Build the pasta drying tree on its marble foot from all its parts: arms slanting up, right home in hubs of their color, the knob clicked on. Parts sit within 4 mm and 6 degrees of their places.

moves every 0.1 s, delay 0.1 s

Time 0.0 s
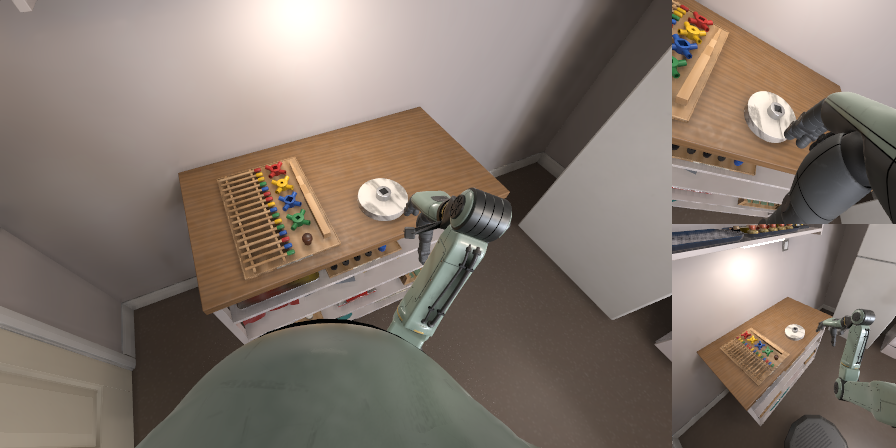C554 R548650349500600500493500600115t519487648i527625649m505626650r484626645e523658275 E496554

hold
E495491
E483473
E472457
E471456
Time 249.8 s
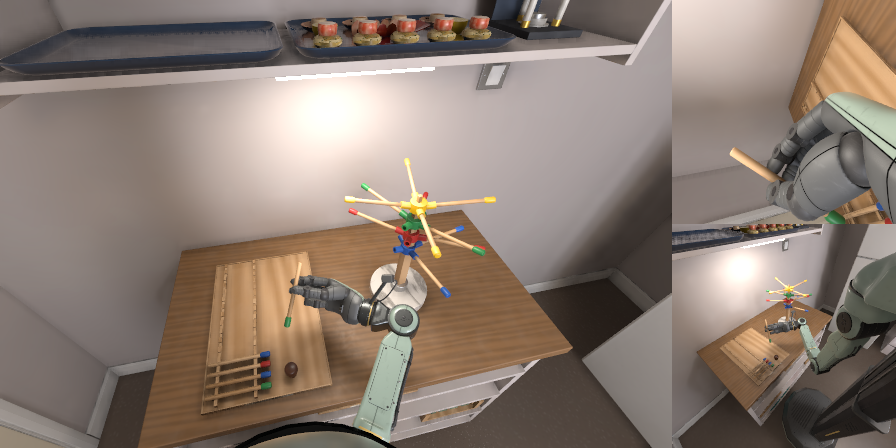C543 R480651354412454491463556575005t519541649i531565649m508566650r487552567e504670256 E489543

R531486503490506527500
R532485504491505526500
R533485504492505526500
R535485505492505527500
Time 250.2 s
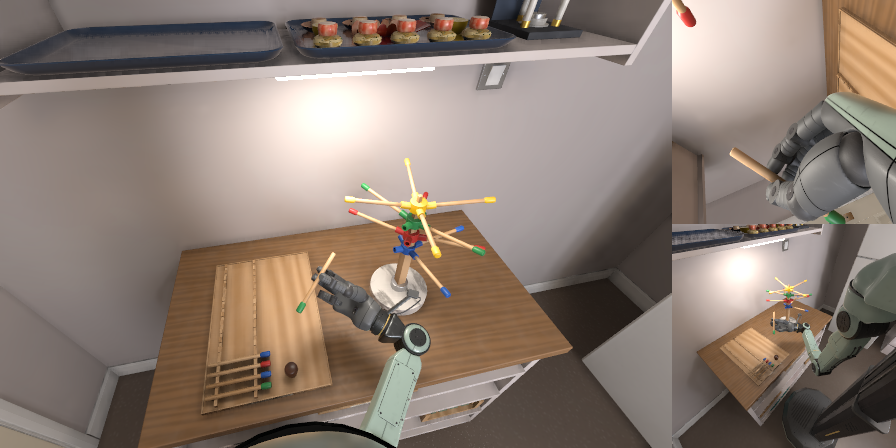C543 R496643356437423506448548571005t519541649i531565649m508566650r487552567e504670252 E489543

R536485505492504527500
R537485505492503527500
R538485506493502527500
R536486507495502524500
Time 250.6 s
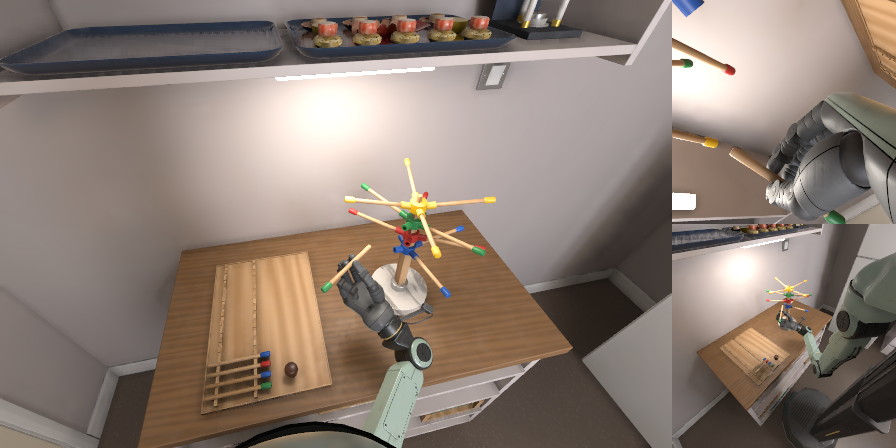C543 R514635359474405519435532569005t519541649i531565649m508566650r487552567e503670250 E489543

R532487508496502521500
R528488511497501517500
R521489514498500512500
R513490516499500506500
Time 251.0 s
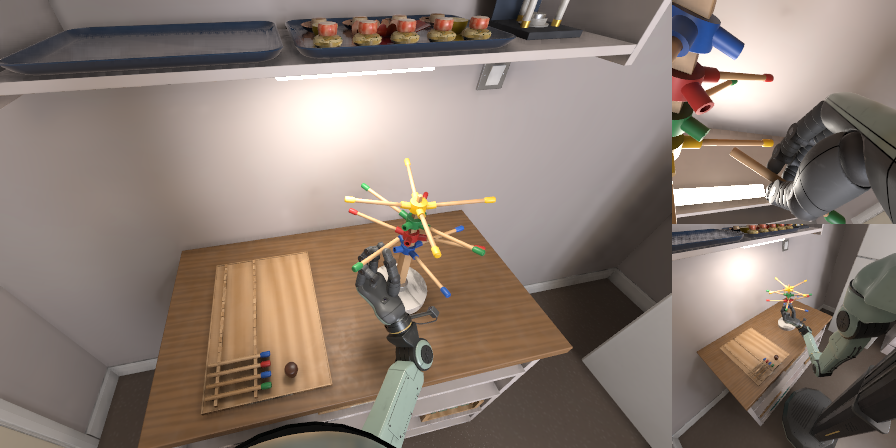C543 R528629364499403523429517569005t519541649i531565649m508566650r487552567e504670253 E489543

R507492515499500502500
hold
R500498502
hold
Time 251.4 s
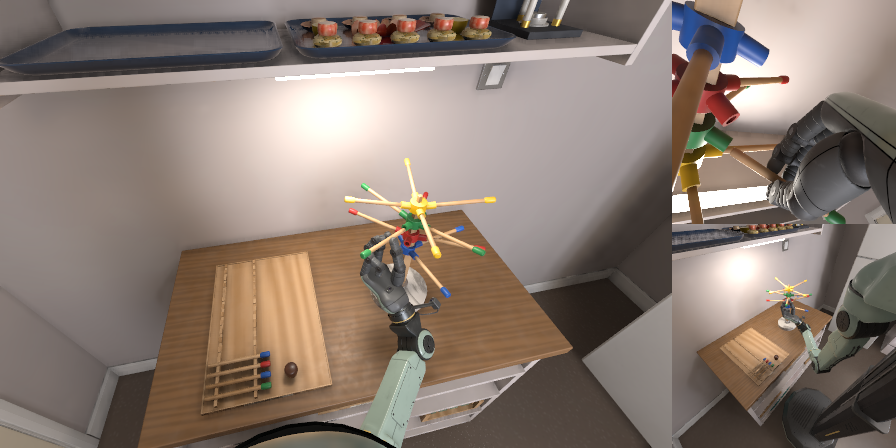C543 R530627368501403524429517568005t519541649i531565649m508566650r487552567e506669256 E489543

hold
R498500501500501500500
R497500503
R498500503500501500500
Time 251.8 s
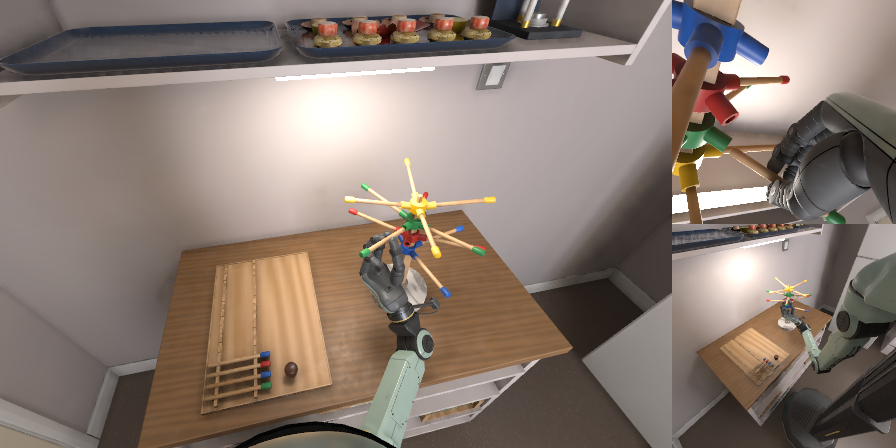C543 R529627369501403524430517569005t519541649i531565649m508566650r487552567e506669256 E489543

R501500503
R503501503
R503501503
R504501503
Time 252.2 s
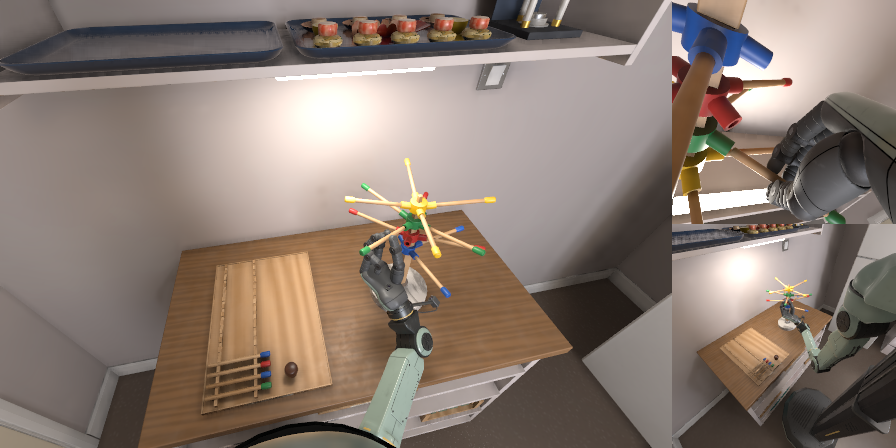C543 R530627370501403524430517569005t519541649i531565649m508566650r487552567e506669257 E489543

R504501504
hold
hold
hold
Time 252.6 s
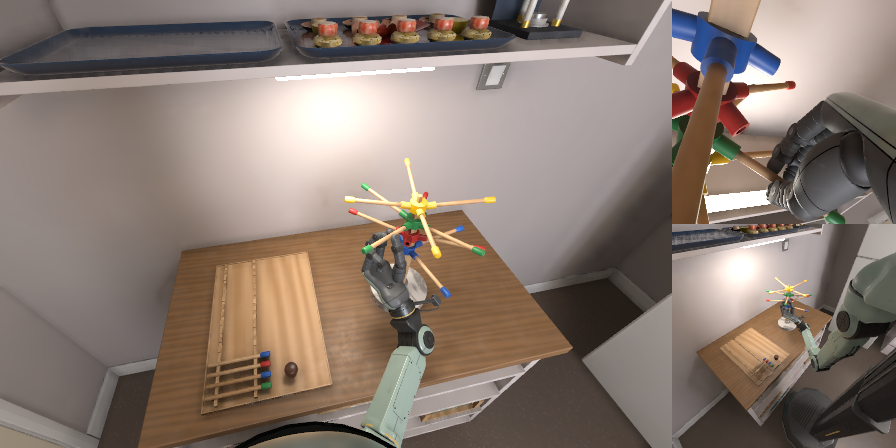C543 R531628371501403524430517569005t519541649i531565649m508566650r487552567e507669258 E489543

R503501502
R505501505500501500500
R506501507
R506502507
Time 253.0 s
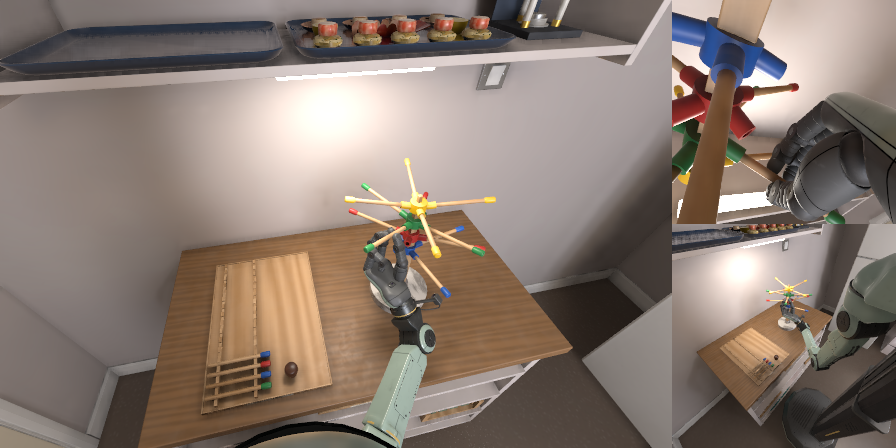C543 R533628373501403524431517570005t519541649i531565649m508566650r487552567e508668260 E489543

R505501505
R503500503t501509498i499496499m500496498
Rt500503499i500499499m500499499
R499500499t500499500i500501500m500501500
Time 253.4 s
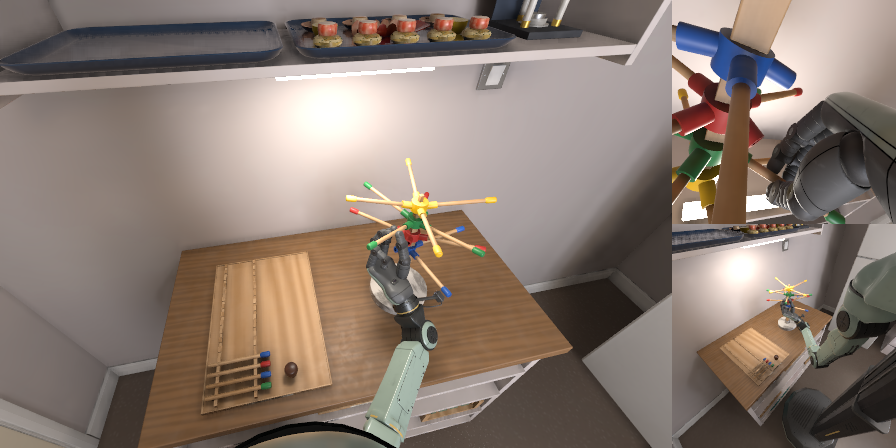C543 R535628374501403524431517570006t519541649i531566650m508566650r487552567e509668262 E489543

R499500499
Ri500501500m500501500
Rt500499500i500501500m500501500
Rt500497500i500503500m500503500
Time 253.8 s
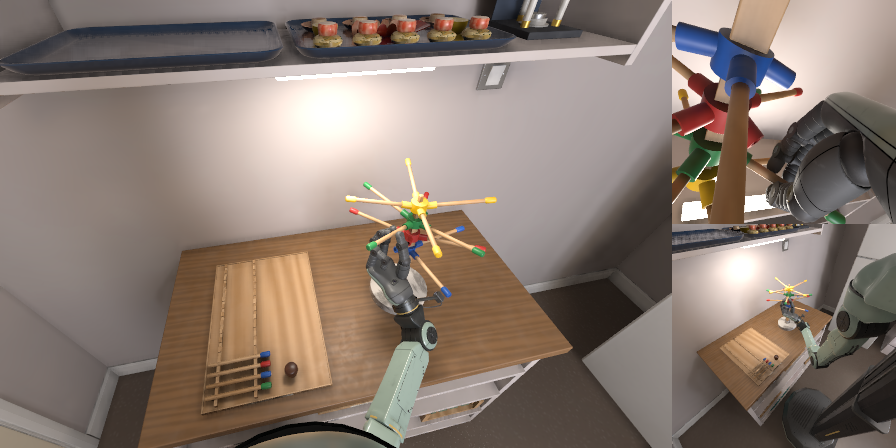C543 R534629374501403524431517570009t519539649i531567650m508568650r487552567e509668262 E489543

Rt500494500i500508500m500508500r500498503
Rt500496500r500497507
R500502499t500499500i500505500m500505500r500497508
R500508498r500498507
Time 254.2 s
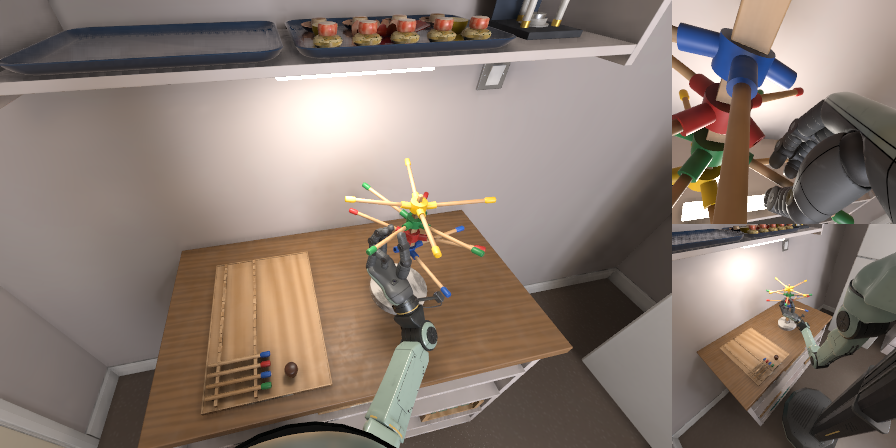C543 R534629374501403524431517570021t519535649i531575649m508575650r487549574e509668262 E489543

R499515496500500499500t500501500i500501500r500499505
R493518494500500497500t500501500
R485518493500499493500t500504500i500499500m500498500r500500502
R472515492500498487500t500502499i500501500m499500500
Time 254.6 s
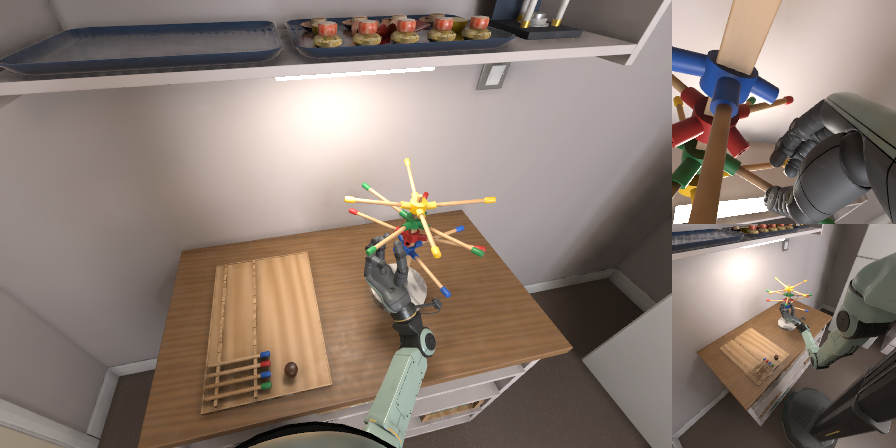C543 R532635372498403524431519570021t519536649i531576649m508576650r487548579e509668261 E489543

R461512491500498481500t501505499i499499500m500498500r500501500
R453512490500497475500t500502500r500500501
R449512489501496472500t500499500m500501500
R451514488503496471500t500502500i500499500m500498500r500500499
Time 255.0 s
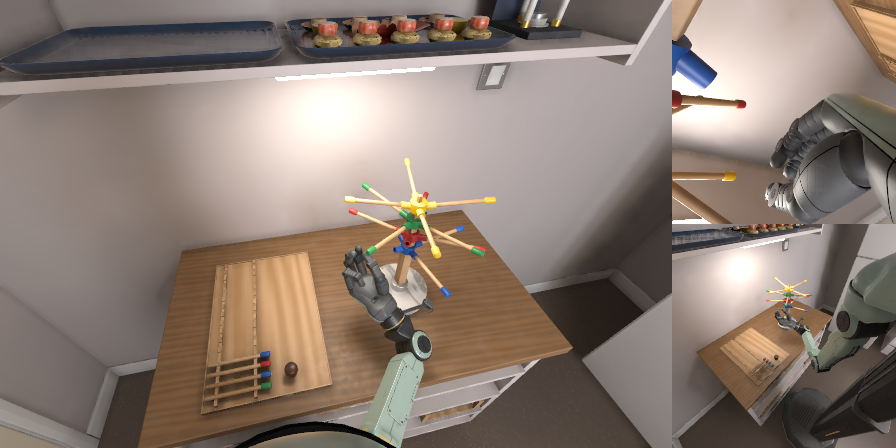C543 R509642367462411523440543567016t520539648i530575649m508574650r487548580e506669256 E489543

R454516488505496471500t500501500m500498500r500501500
R458518488507495471500t500499500i500501500m500500501r500501500
R461519488508494472500t500503499i500498500m500498499r500500499
R463519488510493473500t500500501i500500501m500499500r500499500
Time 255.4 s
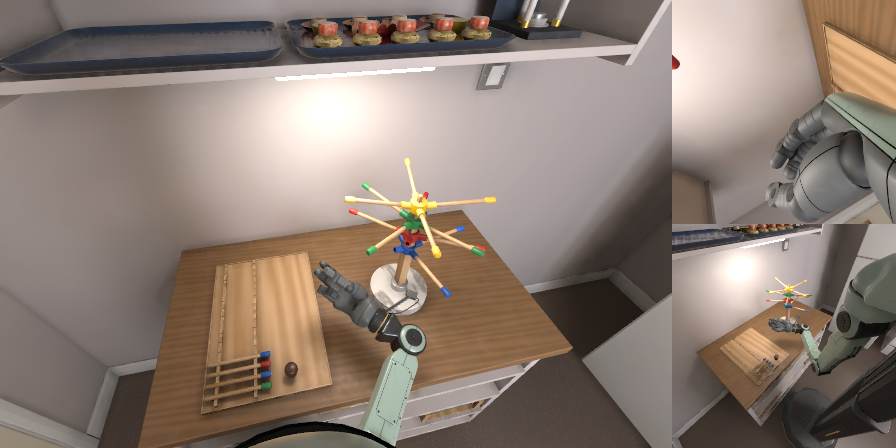C543 R491650362430430513455558568015t520540648i530575650m508573650r487549580e504670254 E489543

R464518488511492473500t500499500i500501500
R466516489511490474500t500504499i500499499m500497499r500500499
R468515490511490474500t500499500i500498500m500501500r500500501
R469514491511490474500m500501500r500500501
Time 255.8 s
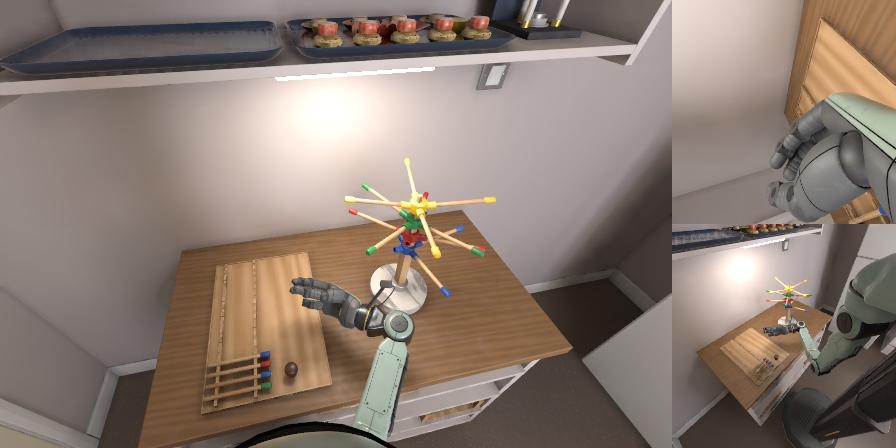C543 R472661355406468491472561574011t520542648i530573649m508571649r487548579e503670255 E489543

R470512491511490474500t500498501r500500501
R472511492511490475500
R473511492511490475500
R475511492511490475500
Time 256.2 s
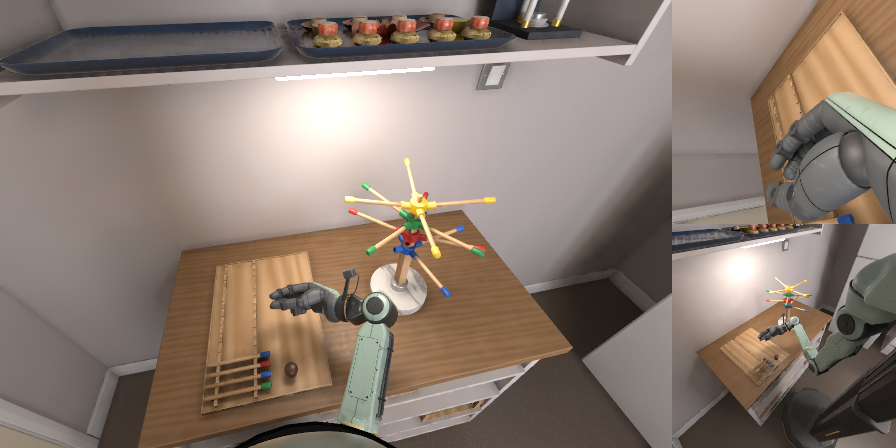C543 R459668351404509474483557581013t520540649i530572650m508572649r487548580e501669258 E489543

R476510492511490475500
R476510491511490475500
R476510489511490475500
R476510488512490475500
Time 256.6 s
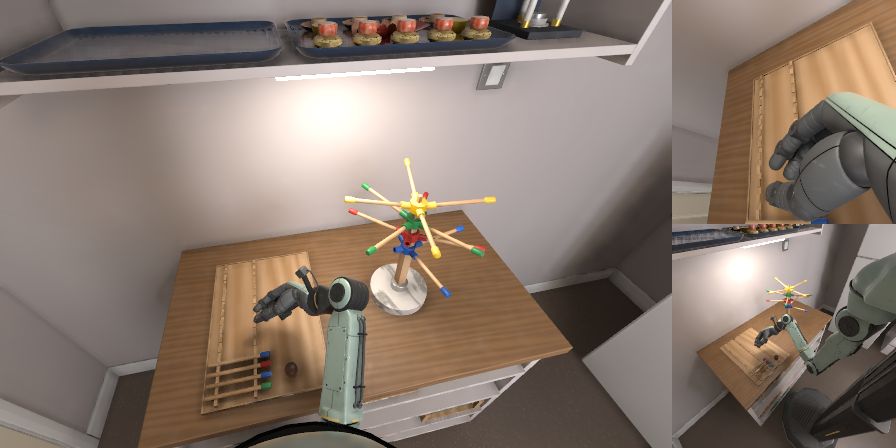C543 R449675346420549465491547588013t520540649i530572650m508572649r487548580e498669259 E489543

R477511488512489475500
R477511487511489476500
R477511486511489476500
R478511484512489476500
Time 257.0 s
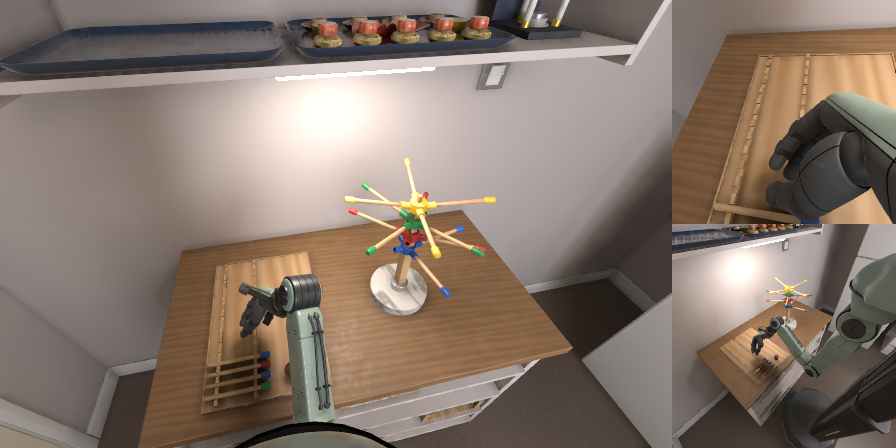C543 R441680341447577465491536593013t520540649i530572650m508572649r487548580e494669259 E489543

R480511484512489477500
R482510484511489479500
R484509486510490481500
R488510488509492484500
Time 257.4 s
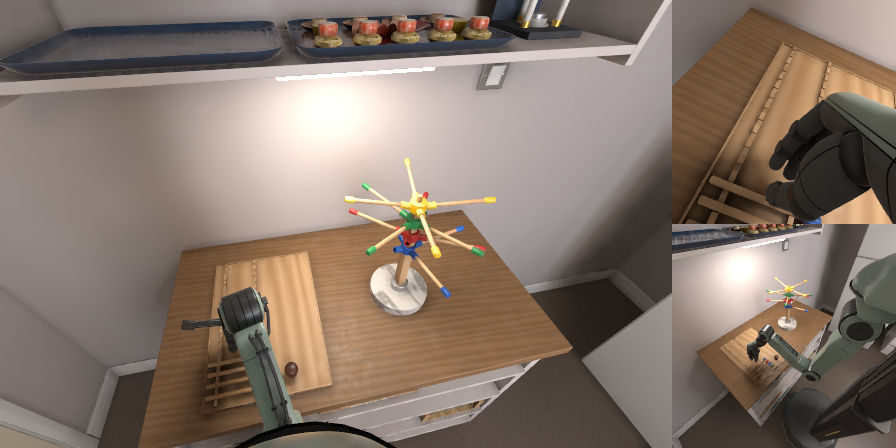C543 R433686334487596476484522596013t520540649i530572650m508572649r487548580e488669256 E489543

R490512490508493487500
R493516493505495491500
R497518496503498496500
R499512499501499499500
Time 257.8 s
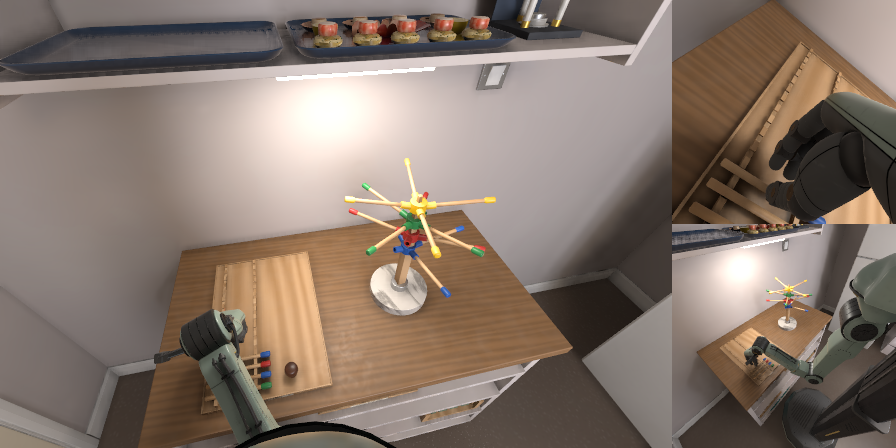C543 R431693331503599484480516597013t520540649i530572650m508572649r487548580e488670252 E489543

hold
R500500500500500500500
R500500500
hold
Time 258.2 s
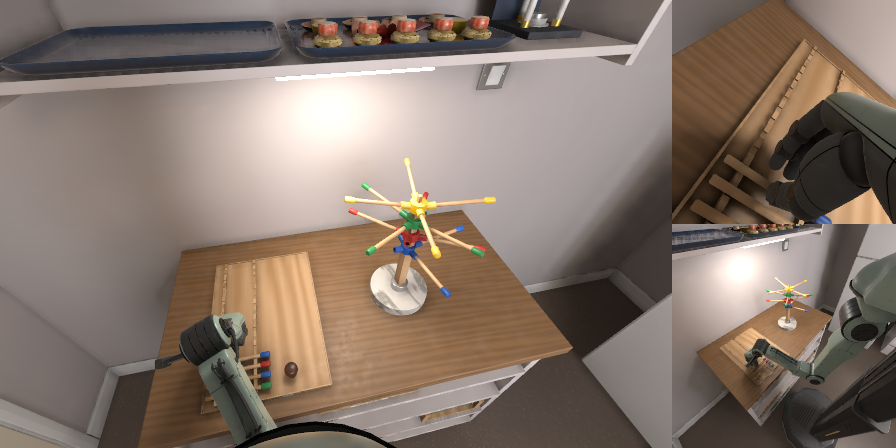C543 R431694331503599485480516597013t520540649i530572650m508572649r487548580e488670251 E489543

R500501500
R500505499
R500510499
R500511499
R500509500
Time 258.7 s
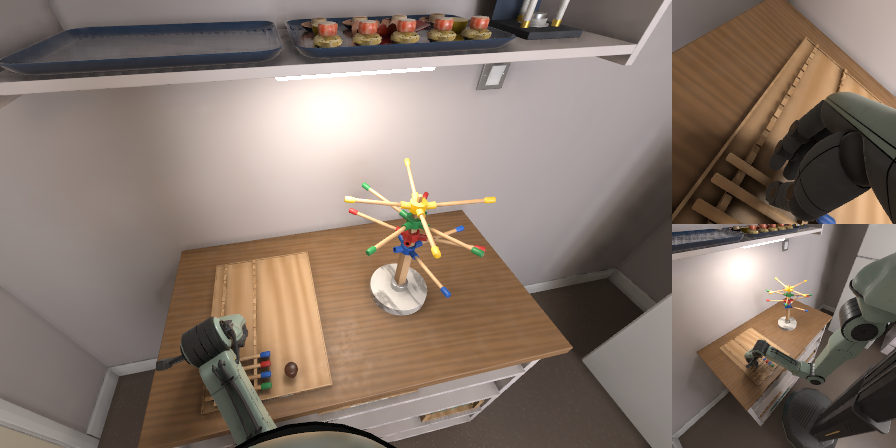C543 R431696331503599484480516597013t520540649i530572650m508572649r487548580e489670250 E489543

R500507500
R500506500
hold
hold
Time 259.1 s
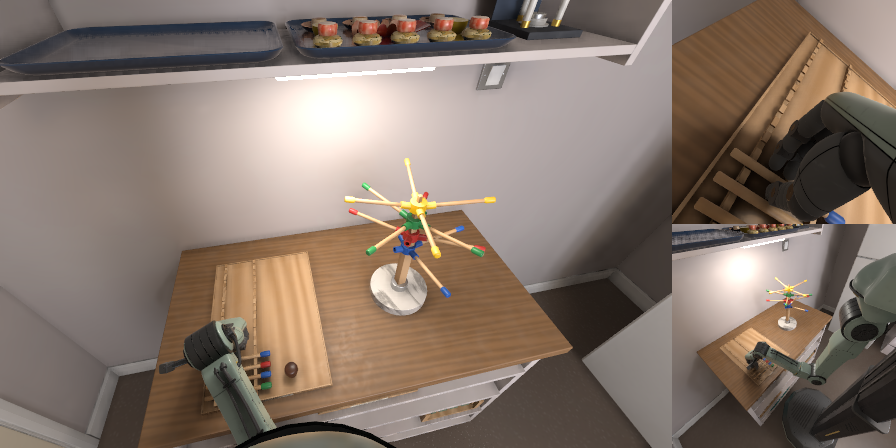C543 R431700331503599485480516597013t519540649i530572650m508572649r487548580e489670249 E489543

Rt500501500i501498500m500499500
Ri501495500m500496500
Ri500495500
Ri500495500m500495500
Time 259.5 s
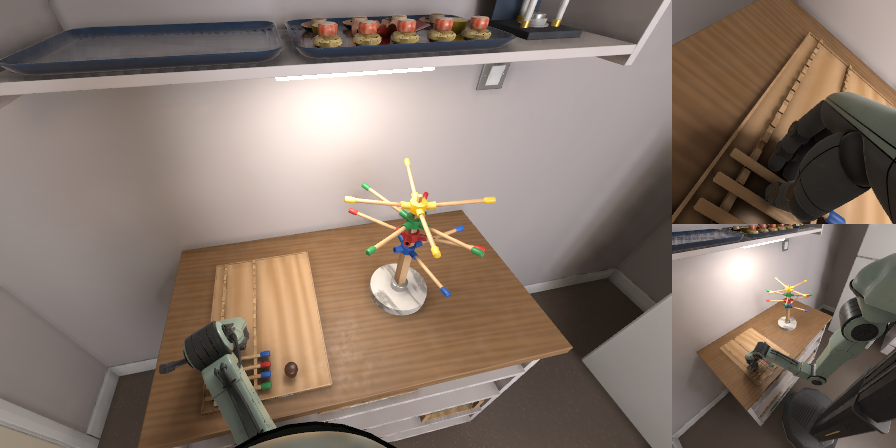C543 R431700331503599485480516597010t519540649i531569650m508570650r487548580e489670249 E489543

Ri500495500m500495500
Ri500499500m500495500
Rt500503500i499499500m499500500
Rt500508498i499497499m500499499r500500499
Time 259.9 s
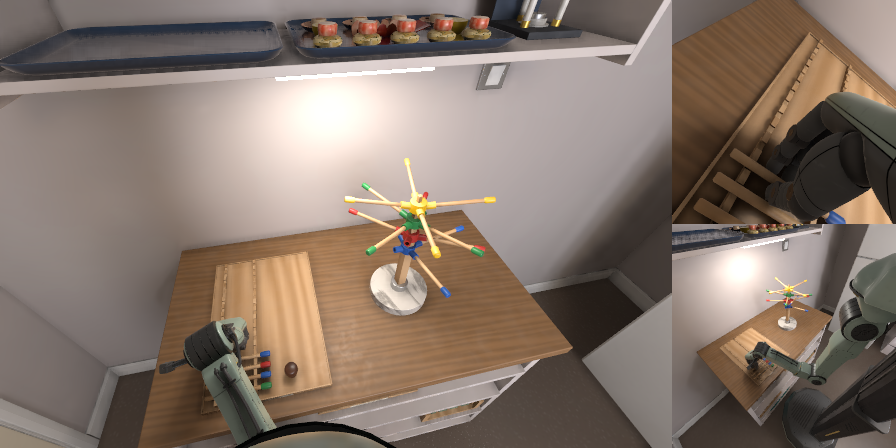C543 R431700331503599485480516597007t519539649i531565650m508565650r487548580e489670249 E489543

Rt501512497i499495498m500497498r500500496
Rt501514495i499493497m500495497
Rt501513496r500500496
Rr500500497
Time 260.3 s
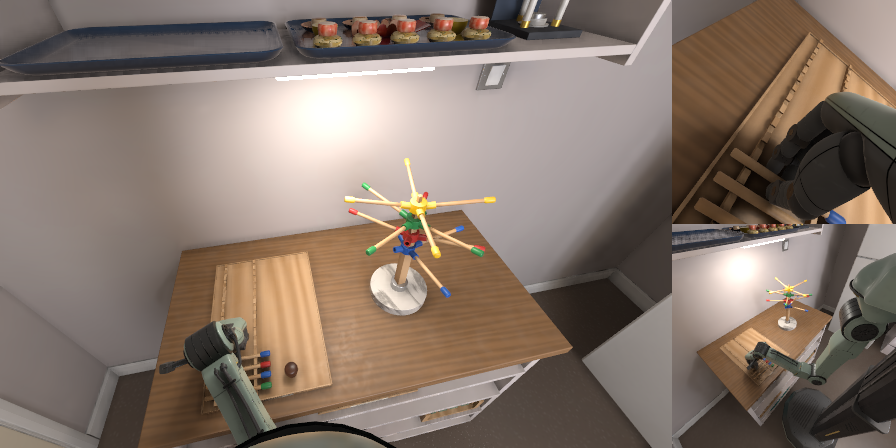C543 R431700331503599485480516597005t519541649i531565650m508566650r487548577e489670249 E489543

Rr500500497
R500501500r500500497
Rr500501497
hold
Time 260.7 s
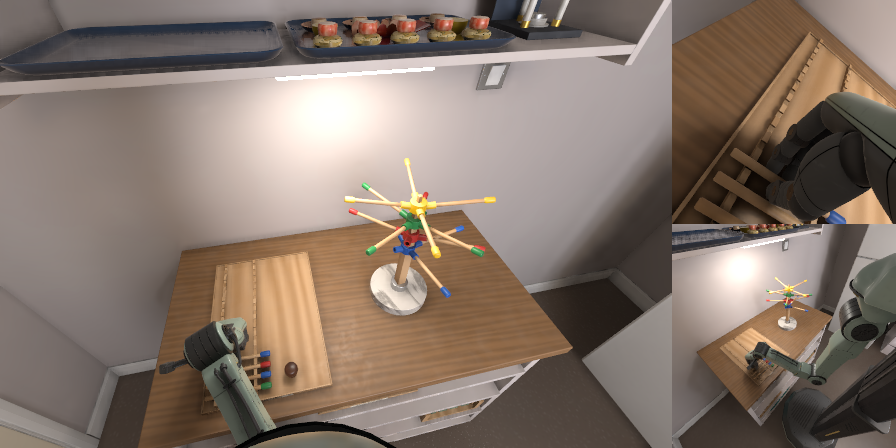C543 R431700331503599485480516597005t519541649i531565650m508565649r487548572e489670249 E489543

R500498500r500501497
R500495500
R500491500
R500488500i498494498r500502498
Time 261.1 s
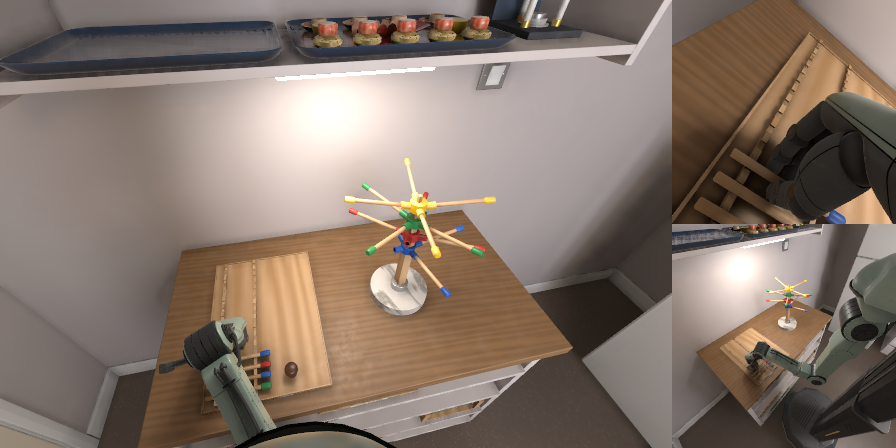C543 R431698331503599485480516597005t519541649i531565650m508566649r487550569e489670250 E489543

R501486501
R504485504500499497500
R510486510499498492500
R516488517498497488500
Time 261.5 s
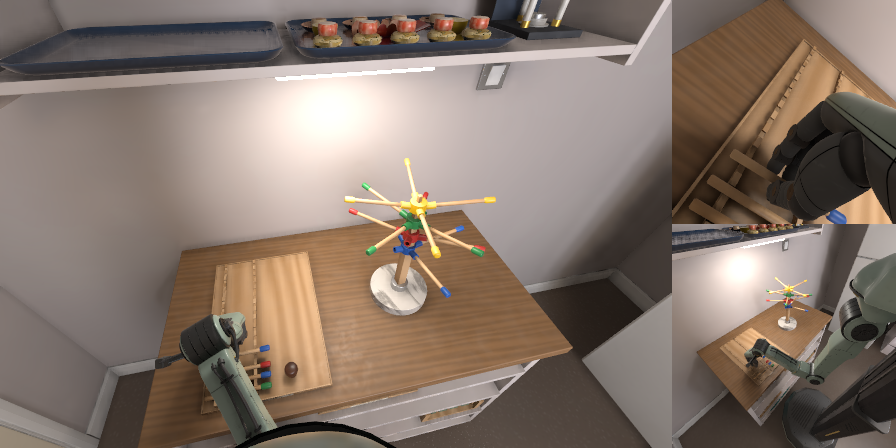C543 R432692332507599485479516596005t519541649i531565650m508566649r487552567e486670254 E489543

R523490524496495483500
R529491529495493479500
R535490534494492477500
R539489536492491475500
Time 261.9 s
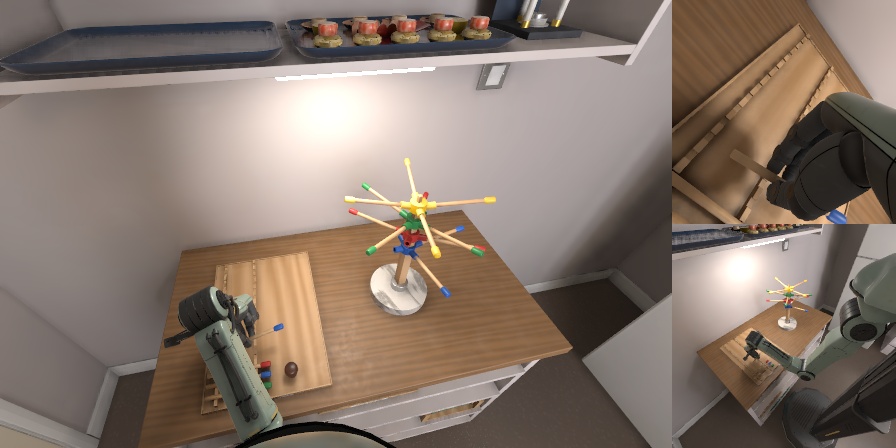C543 R445687343534592480477529593005t519541649i530565650m508566649r487552567e478665268 E489543

R540488536491491474500
R540487536491491474500
R541486536491491475500
R542486536491490475500
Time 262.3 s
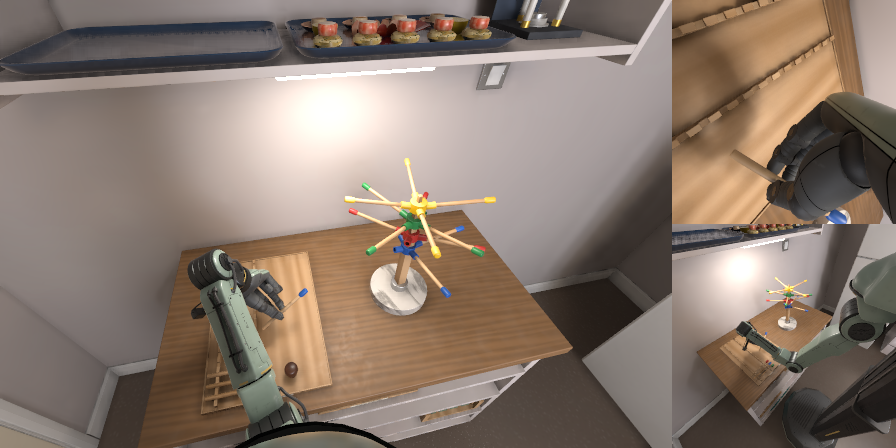C543 R465681359569568475480550584005t519541649i530565650m508566649r487552567e473658283 E489543

R542486535490490475500
R541486535490490475500
R541486534489490475500
R542485534488490476500
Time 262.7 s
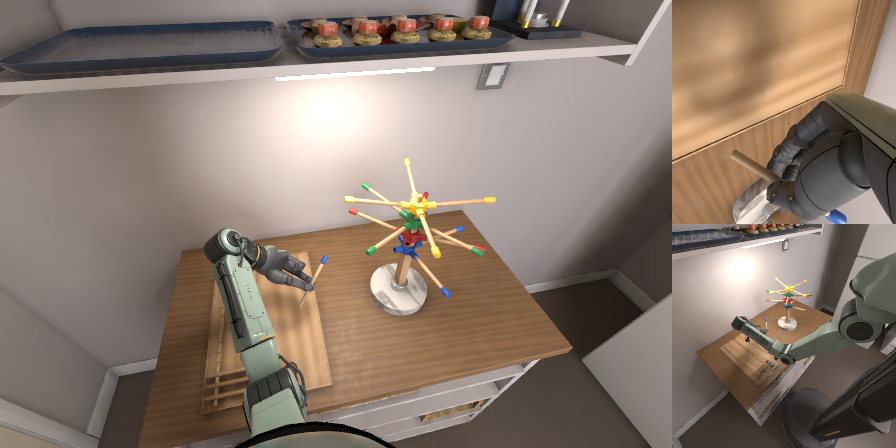C543 R484673375592534478492569572005t519541649i530565650m508566649r487552567e471651295 E489543

R542485533488490476500
R542486533488490476500
R542485533487490477500
R542485533487490477500
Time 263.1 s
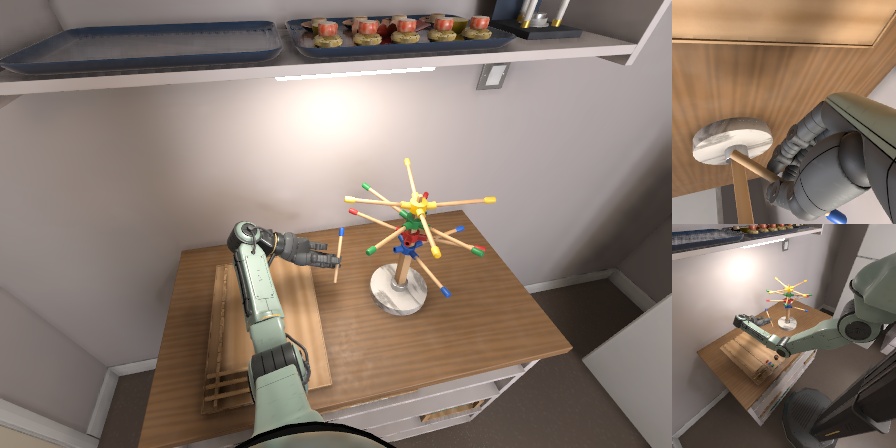C543 R504664390599495488511581557005t519541649i530565650m508566649r487552567e474645304 E489543

R541485532487490477500
R540484531486490478500
R537485528487491480500
R534487525489493483500
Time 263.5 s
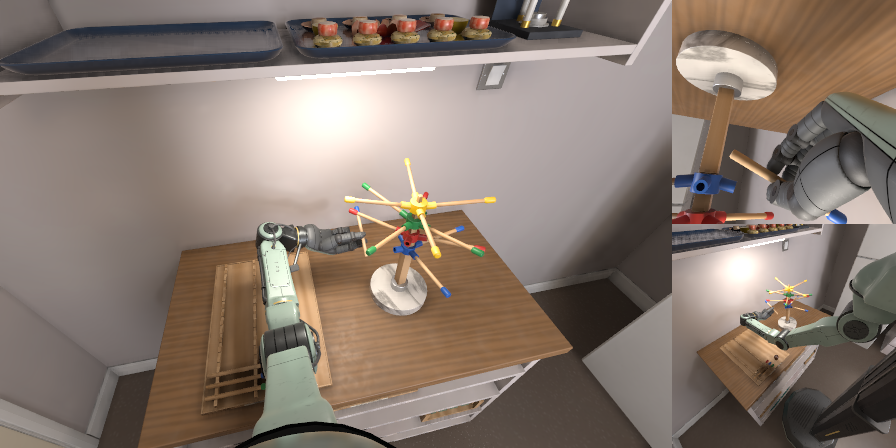C543 R522655404592461505533584542005t519541649i530565650m508566649r487552567e480640311 E489543

R531491520491494487500
R528494515493495491500
R524498510496497495500t503512496
R519499506
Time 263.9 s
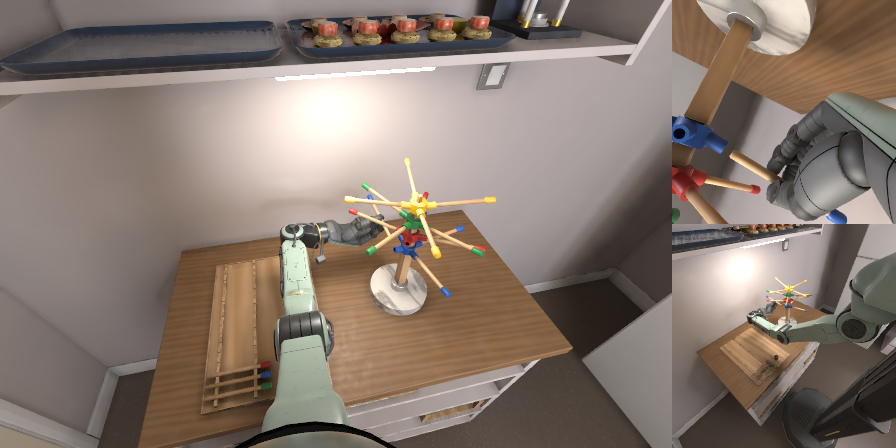C543 R533651412583447516545582535005t519541649i530565650m508566649r487552567e484638314 E489543

R510499502
hold
hold
R500500500
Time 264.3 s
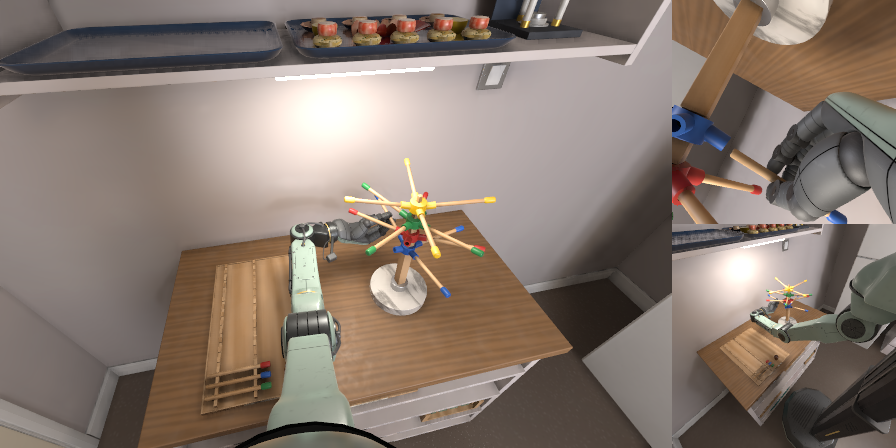C543 R539651414583446518546582534005t519541648i531565650m508566649r487552567e487638314 E489543

hold
R502502499501500501500
R502502498502500501500
R502501497
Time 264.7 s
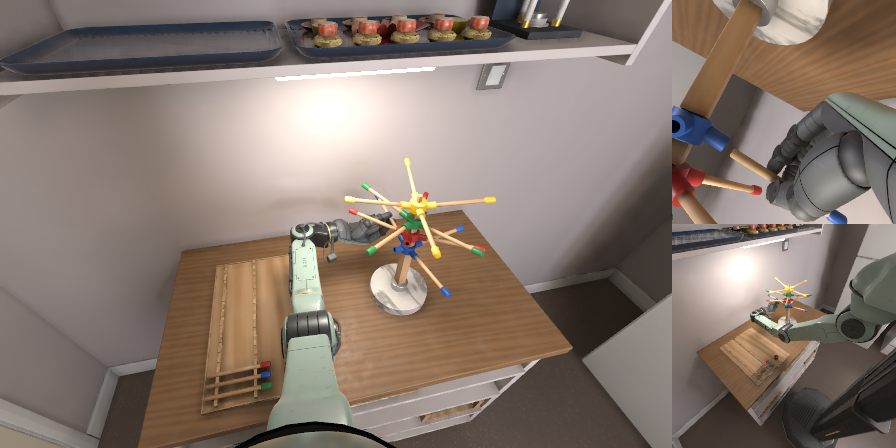C543 R539651413583447517545582535005t519541648i531565650m508566649r487552567e487639314 E489543

R502501497
R501501496
R501501496
R501501495
